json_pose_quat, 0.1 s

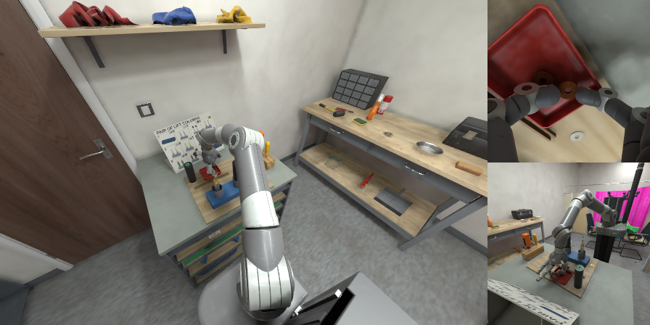R 762 -196 884, 11 -10 -99, 73 -66 15, 17, tips 0 -22 158, 30 115 165, 0 18 161, -30 114 165. Camera 7 107 1658, 59 -44 -68, -60 -80 0
{"arm": {"position": [0.762, -0.196, 0.884], "rotation": [0.070, 0.911, 0.404, 0.031], "gripper": 0.017, "thumb": [0.000, -0.022, 0.158], "index": [0.030, 0.115, 0.165], "middle": [0.000, 0.018, 0.161], "ring": [-0.030, 0.114, 0.165]}}

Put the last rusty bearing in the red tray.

{"arm": {"position": [0.762, -0.195, 0.898], "gripper": 0.021, "thumb": [0.000, -0.025, 0.158], "index": [0.030, 0.117, 0.164], "middle": [0.000, 0.021, 0.161], "ring": [-0.030, 0.113, 0.166]}}
